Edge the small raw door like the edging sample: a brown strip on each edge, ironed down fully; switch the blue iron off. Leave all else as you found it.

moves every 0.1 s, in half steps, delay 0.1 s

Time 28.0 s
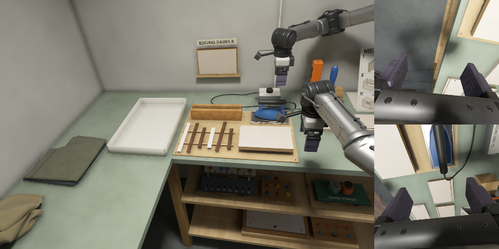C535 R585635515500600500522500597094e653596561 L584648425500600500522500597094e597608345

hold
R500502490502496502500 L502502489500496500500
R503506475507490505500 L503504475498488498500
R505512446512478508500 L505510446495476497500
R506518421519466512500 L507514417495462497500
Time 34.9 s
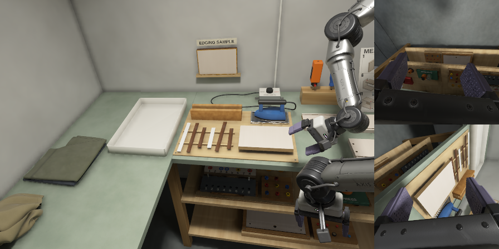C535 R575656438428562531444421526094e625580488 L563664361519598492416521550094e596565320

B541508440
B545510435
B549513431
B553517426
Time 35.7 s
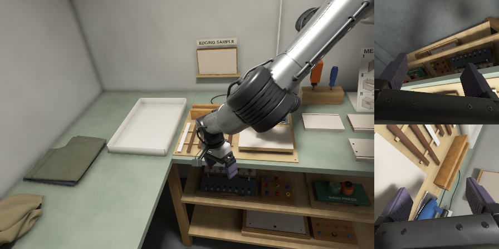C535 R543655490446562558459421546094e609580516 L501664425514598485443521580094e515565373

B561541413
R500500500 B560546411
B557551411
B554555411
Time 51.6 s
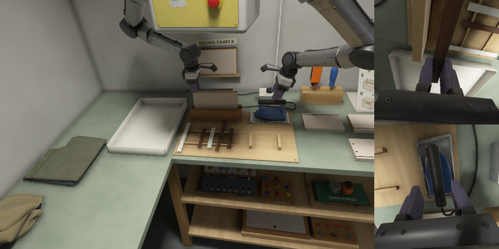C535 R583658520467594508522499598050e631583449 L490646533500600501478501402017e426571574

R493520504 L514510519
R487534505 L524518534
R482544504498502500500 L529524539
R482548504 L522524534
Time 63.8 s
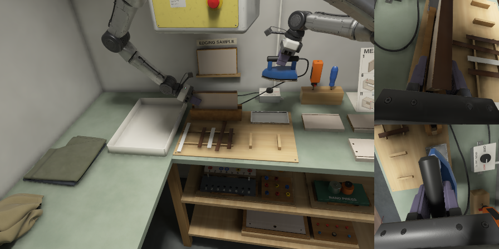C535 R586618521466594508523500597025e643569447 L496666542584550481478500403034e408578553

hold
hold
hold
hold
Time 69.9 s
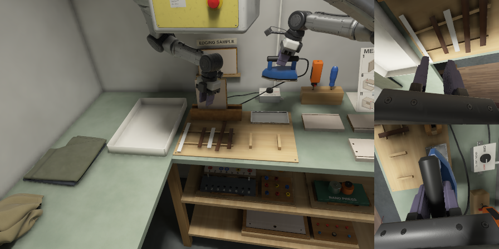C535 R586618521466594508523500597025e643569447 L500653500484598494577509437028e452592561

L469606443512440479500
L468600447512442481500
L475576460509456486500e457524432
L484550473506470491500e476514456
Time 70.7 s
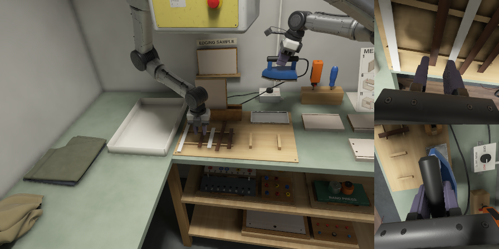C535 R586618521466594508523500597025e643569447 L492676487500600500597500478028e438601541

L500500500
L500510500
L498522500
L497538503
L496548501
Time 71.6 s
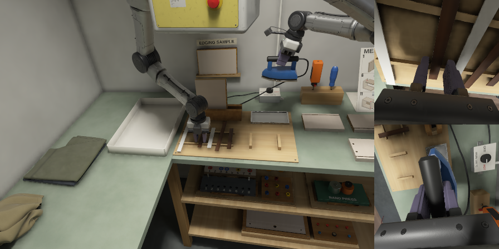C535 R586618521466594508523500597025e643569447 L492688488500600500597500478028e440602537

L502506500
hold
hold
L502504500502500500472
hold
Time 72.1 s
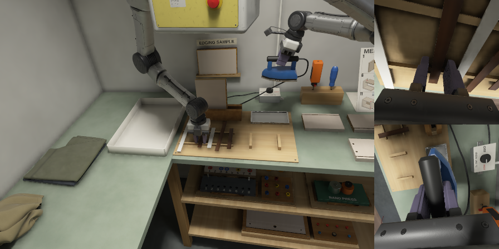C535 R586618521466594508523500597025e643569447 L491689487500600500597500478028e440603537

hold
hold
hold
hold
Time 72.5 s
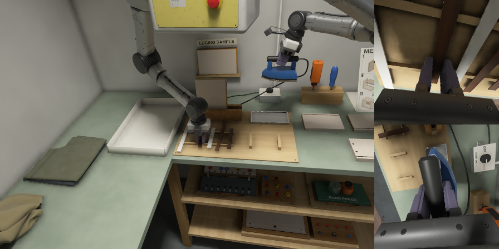C535 R586618521466594508523500597025e643569447 L492689487500600500597500478017e440603537

L500498500
L500488500
L501468504500504500500
L503446512500512500500e495486532
L505426523500528500500e501478553
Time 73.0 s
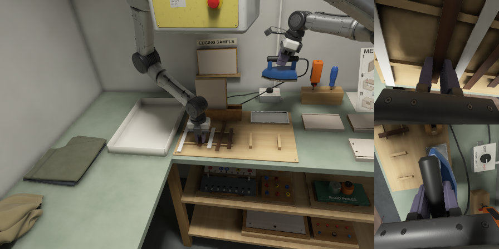C535 R586618521466594508523500597025e643569447 L492685488500600500597500476017e439601540

L508410535500544500500e509468570
L509402543500558500500e517460580
L510400549500564502500e527454586
L511400553500568502500e533450587
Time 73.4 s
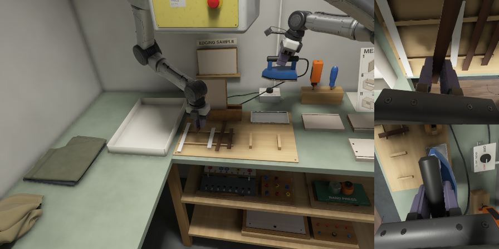C535 R586618521466594508523500597025e643569447 L493666495501600500584500445017e442594555

L512402555500568502500e535442587
L511410559500568500500e535434587
L508422568500568500500e534424585
L508436574500568502500e514422575
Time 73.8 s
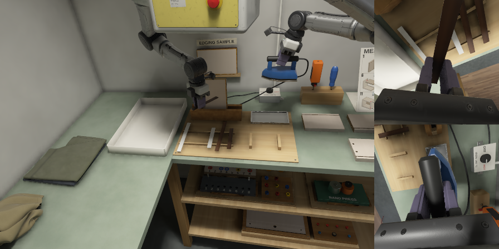C535 R586618521466594508523500597025e643569447 L495647506500600500549500413017e449580573

L507442578500568502500e497422562
L507446578500566500500e494418559
L507450578500564500500e484422550
L508456568500554500500e486432538
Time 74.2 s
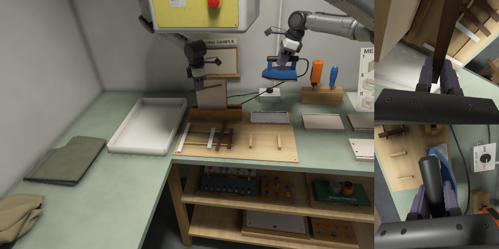C535 R586619521466594508523500597025e643569447 L496635522500600500503500400017e447564585

L506470548500540500500
L503482526500524500500
L500492510
L500498502
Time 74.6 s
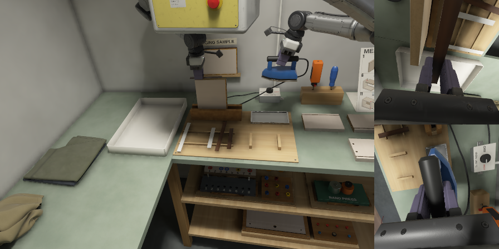C535 R586618521466594508523500597025e643569447 L497629531500600500478500402017e446556589

hold
hold
hold
L506506509
L512510520
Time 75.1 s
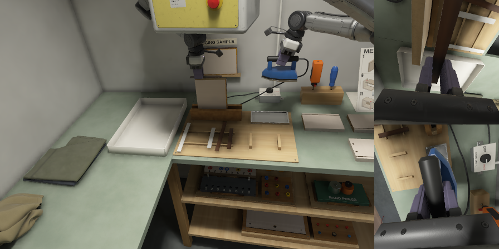C535 R586618521466594508523500597025e643569447 L497629532500600500478500402017e446556589

L522516534500502500500
L525522542
L520524535
L513524522
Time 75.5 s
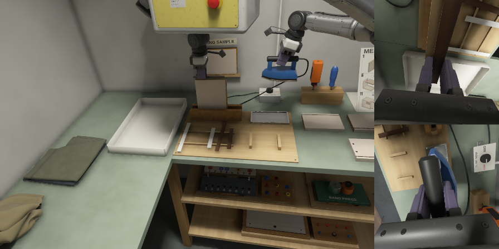C535 R586618521466594508523500597025e643569447 L502633539499600500477500403017e447554590

L506518509
L503512503
hold
hold
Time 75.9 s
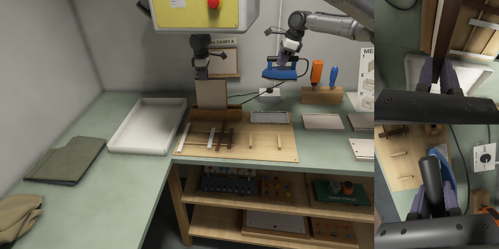C535 R586618521466594508523500597025e643569447 L502636540500600500477500403017e448555590

hold
L500500500500500500517
hold
hold
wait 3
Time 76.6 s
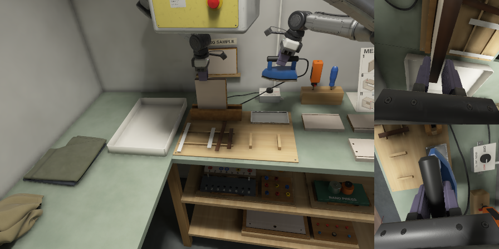C535 R586618521466594508523500597025e643569447 L502636540500600500477500403032e448555590

hold
hold
R495496503 L500496500
R481494506 L498488498
R459490511 L490478492498504492500
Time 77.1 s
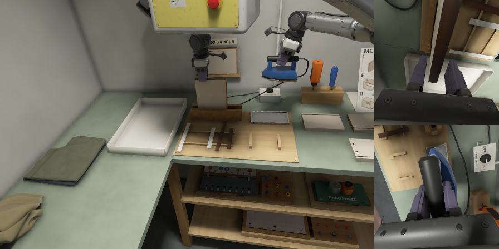C535 R585618521466594508523500597025e642570448 L502636540500600500477500403034e447555590

R436486516 L477474476492510481500
R416484520 L456480458487516468500e390500472
R406484520e451558556 L439490444482522455500e340508442
R408484520 L431494435479526449500e322500422
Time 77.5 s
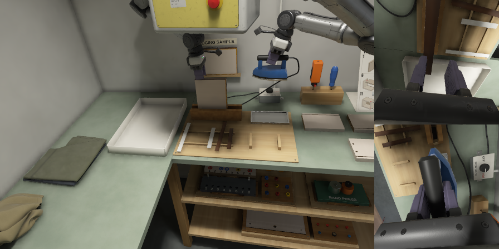C535 R571616525467594508523500597025e635579458 L496631534516599493469498405034e427554585

R410484519 L430496433479528447500e334484413
R427484520 L441494443482522455500e374472427
R446490514 L456496458489516466500
R471492506 L477496476493510479500
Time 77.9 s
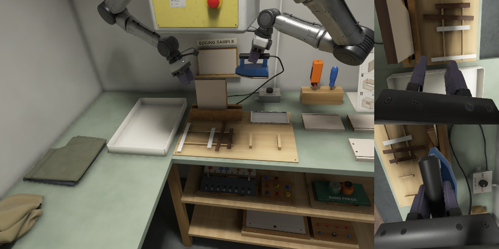C535 R554614528467594508523500597025e625588468 L483630522544586475453499412034e401550570

R490494502 L492498490
hold
hold
hold
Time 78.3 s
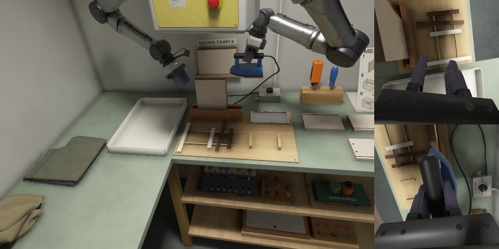C535 R551614529466594508523500597025e624588469 L481630519549583472450500414034e399549569

hold
hold
L500502502
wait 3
R483496506
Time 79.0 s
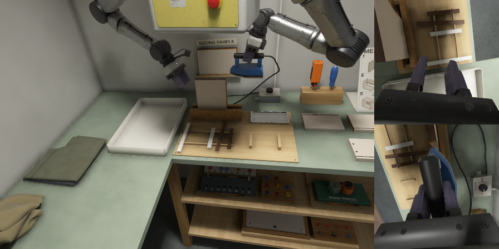C535 R551614529466594508523500597025e624588469 L481630520549583472450500414034e399549569

R459496511
R424496518498498500500
R396498522
R379498528496500501500
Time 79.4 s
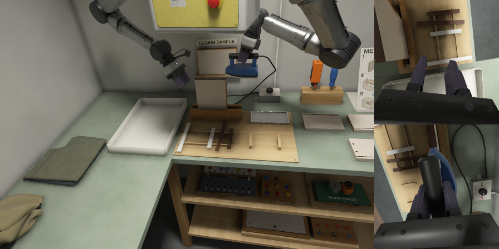C535 R541614531467594506522501598025e613594479 L481630520549583472450500414034e399549569

R377498528
R389500526498500502500
R406504520498500502500
R437512513
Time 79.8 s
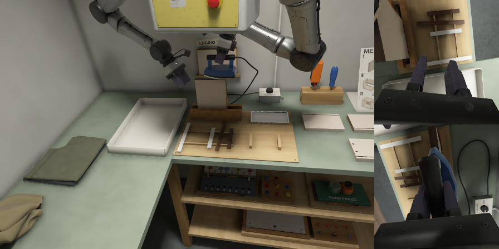C535 R516615537466594505522503597025e593598491 L481630520549583472450500414034e399549569

R467518509
R490518502
R500512500
R502506500500500500500
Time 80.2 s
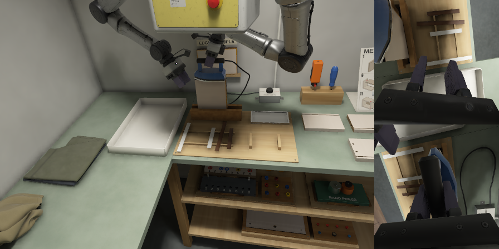C535 R510618538466594504522504597025e590599492 L481630520549583472450500414034e399549569

hold
hold
hold
hold
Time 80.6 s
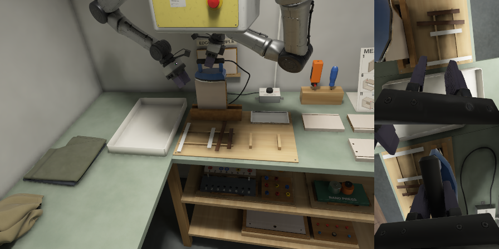C535 R510618538466594504522504597025e590599492 L481630520549583472450500413034e399549569

hold
hold
hold
hold
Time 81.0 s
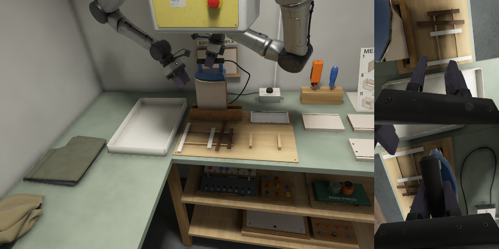C535 R510618538466594504522504597025e590599492 L481630520549583472450500414034e399549569

hold
hold
hold
R502496500
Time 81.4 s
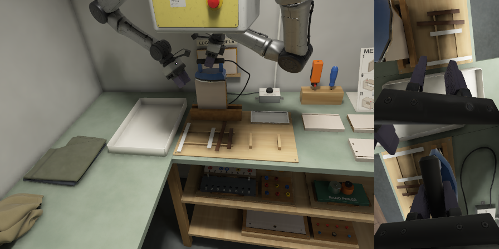C535 R510618538466594504522504597025e590599492 L481630520549583472450500414034e399549569

R504486499
R506468501
R510454500
R510456500
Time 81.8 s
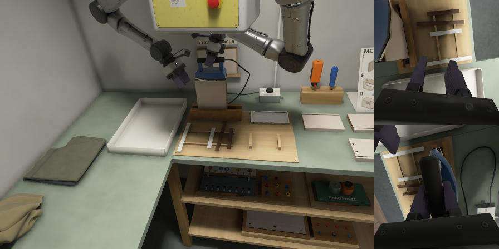C535 R511615538466594504523504597025e590598493 L481630520549583472450500413034e399549569

R508468498e499498504
R504482499
hold
hold
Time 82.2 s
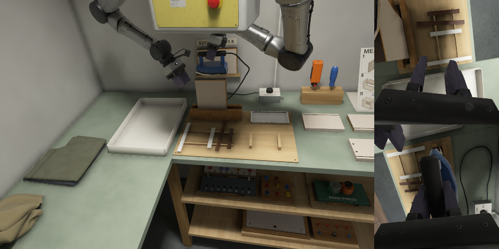C535 R512610537466594504522504597025e590598494 L481630520549583472450500413034e399549569

hold
R520496496
R545496490
R582498482502500500500
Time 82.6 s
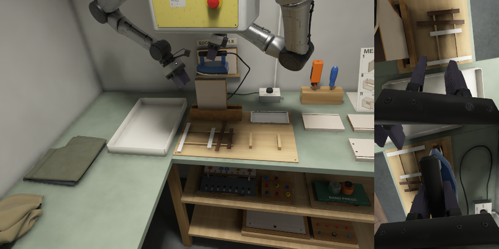C535 R516610537466594504522504597025e594598492 L481630520549583472450500413034e399549569

R608498477504500499500
R625498473
R631498472504500499500
R631502472
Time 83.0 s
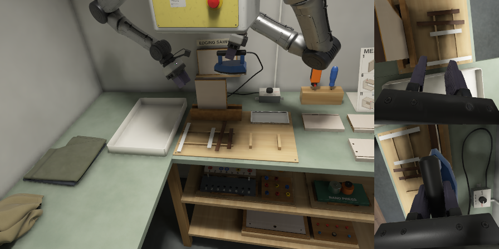C535 R540610531466594507522501597025e615593478 L481630520549583472450500413034e399549569

R629510470502500498500
R625520471502500498500
R623528472
R621530472e561442411
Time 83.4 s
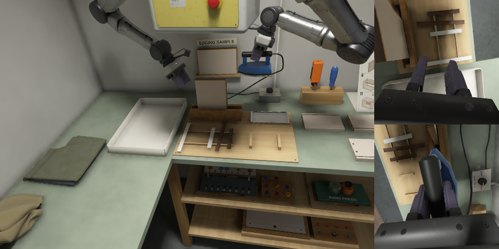C535 R566614525466594508522500598025e633581459 L481630520549583472450500413034e399549569

R615528475e549442424
R590522481
R561514487
R527504494
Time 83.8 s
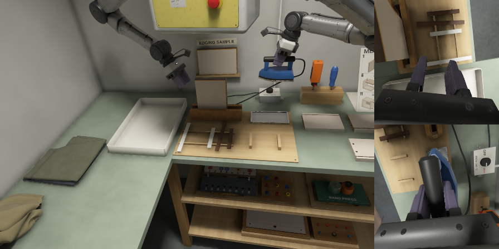C535 R585619521466594508522500597025e641571447 L481630520549583472450500413034e399549569

hold
R502496502
hold
L500502502498500498500
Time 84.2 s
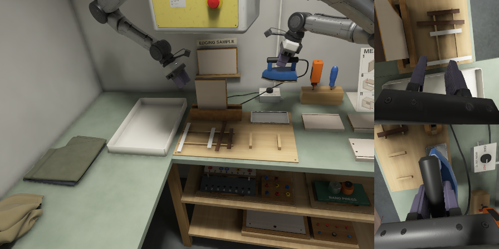C535 R586620521467594508522500597025e641570446 L481630520549583472450500413034e399549569

L500512510496496493500
R500496500 L498526521495492485500
L495544534490486471500
L494558546484482463500
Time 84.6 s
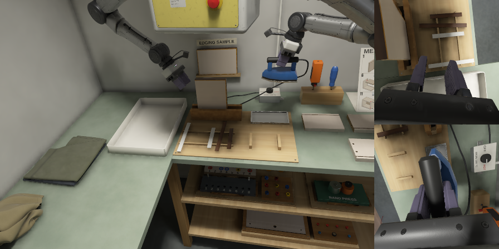C535 R586620521467594508522500597025e641571446 L481635524559575472455502411034e396550566

L491566555483478457500
L493566561482478455500
L501554561483478457500e501558457
L520538565485480460500e523556481
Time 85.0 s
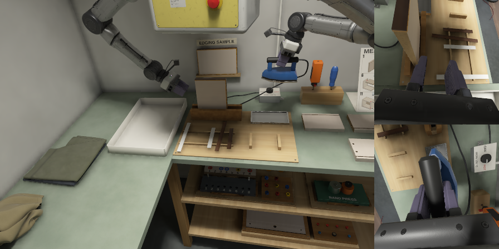C535 R586620521466594508522500597025e641571446 L479648535583550474469501405034e393560555

L540524553489484470500
L554518531494488481500
L562518511496494491500
L565520496
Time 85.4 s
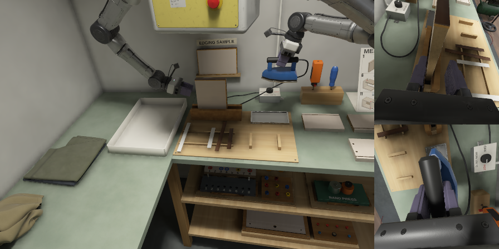C535 R586620521467594508522500597025e641571446 L489653543591534479477500403034e400570554

L559520489
L550518487
L537514490
L522508495
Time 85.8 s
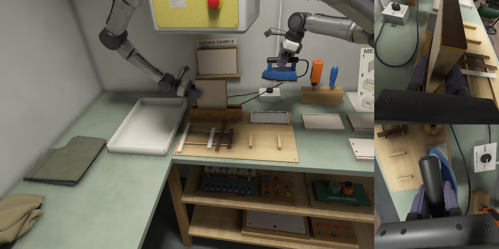C535 R586620521467594508522500597025e641571446 L500656541592534479477500403034e406577554

L510504500
hold
L502500500
hold
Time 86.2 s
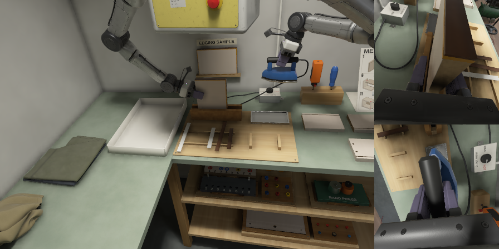C535 R586620521467594508522500597025e641571446 L501657541591534479477500403034e407578554

hold
hold
L500500502500500500466
hold
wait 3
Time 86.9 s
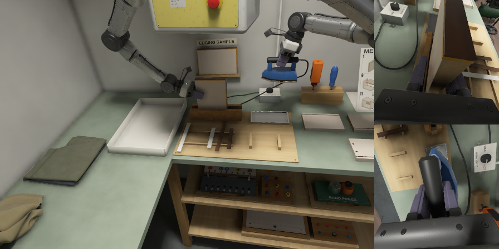C535 R586620521467594508522500597025e641571446 L501657541591534479477500403028e407578554

hold
hold
hold
L502498500
L508494498501500504500
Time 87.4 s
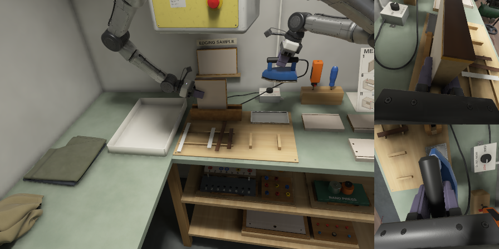C535 R586620521467594508522500597025e641571446 L501657541591534479477500403018e407578554

L518488496503500512500
L530480496505500522500
L541474491506500527500
L549472490509500531500
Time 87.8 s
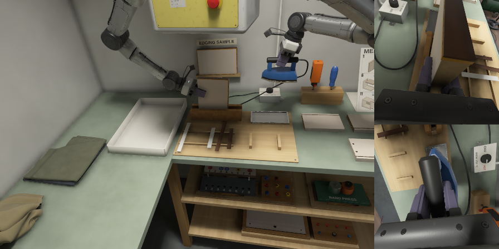C535 R586620521466594508522500597025e641571446 L505654540587546480478500403018e408576557

L549470490509500533500
L547470490507500533500
L540470494507500533500
L530472496507500533500
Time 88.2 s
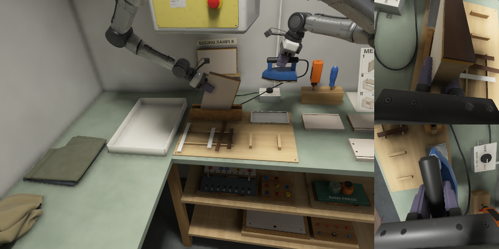C535 R586620521467594508522500597025e641571446 L515649537572567483478500402018e414576563

L518474496508500535500
L510478498509500535500
L506480499509500535500
L504486499508500535500
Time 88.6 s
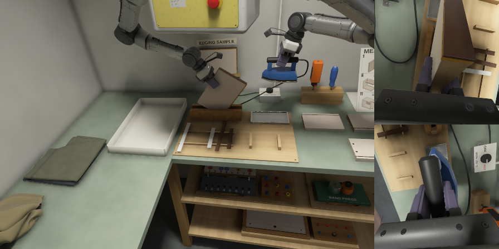C535 R586620521467594508522500597025e641571446 L518644537552585489478500402018e423576568

L502488502508500535500
L502492502508500535500
L502496502508500535500
L502500502508500535500
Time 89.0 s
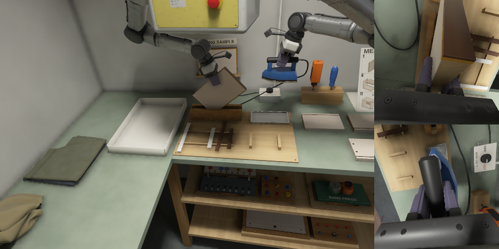C535 R586620521467594508522500597025e641571446 L518642537527596494478500402018e435578572

L502502502508500535500
L504504499509500535500
L504506499509500535500
L506510499508500535500
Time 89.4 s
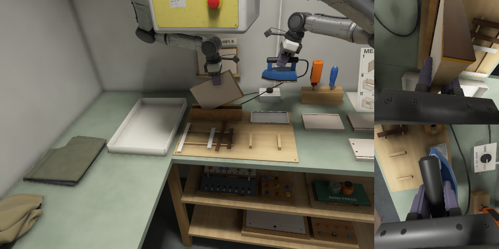C535 R586620521467594508522500597025e641571446 L518643537502600500478500403018e448580573

L508514500508500537500
L510518500508500535500
L512520497509500531500
L508518498507500523500
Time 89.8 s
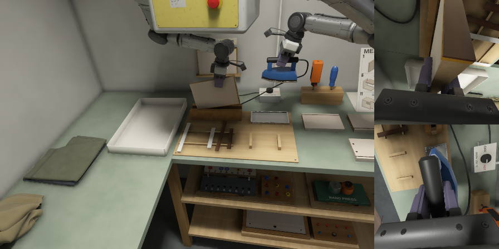C535 R586620521467594508522500597025e641571446 L520647536476597505478500402018e462583571

L506512499503500516500
L502504502502500508500
hold
hold
